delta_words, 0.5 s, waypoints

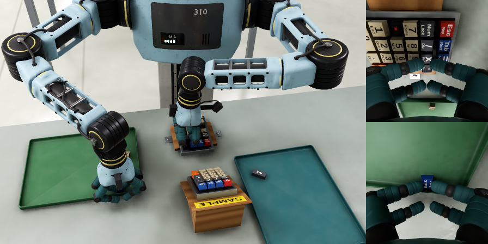R -152 776 530, 1 100 -6, 95 0 30, 9, tips 19 -12 109, 19 13 109, -19 12 109, -19 -12 109. L 6 753 708, -9 100 -1, 17 0 -99, 6, tips 19 11 109, 19 -11 110, -19 -9 107, -19 8 107. Base. Camera 781, 0 70 72, 100 0 0

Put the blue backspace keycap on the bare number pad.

R up 1 close 9t500503498i500494496m500496498r500504498 L right 1 up 1 tipaway 0 close 6t500495496i500508494m500507497r500493497 B500500500
